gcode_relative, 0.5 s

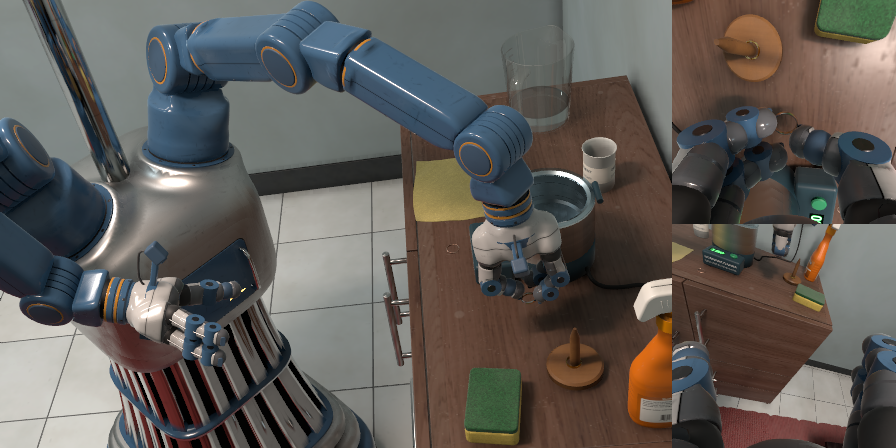R 427 -100 128, 70 64 -33, 72 -64 27, 115, tips 0 -72 116, 15 70 117, -15 70 117. L 689 204 93, 18 -1 -98, -66 -74 -12, 4, tips 0 16 108, 16 -15 112, -15 -8 109. Camera 1212 -428 940, -63 43 -65, 68 71 -18

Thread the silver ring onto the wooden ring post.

T2 G91 G1 X56.3 Y-10.4 Z21.2 A-14.4 B-10.6 C34.8 S0.0
T2 M100 (index) -0.9 1.2 -1.2
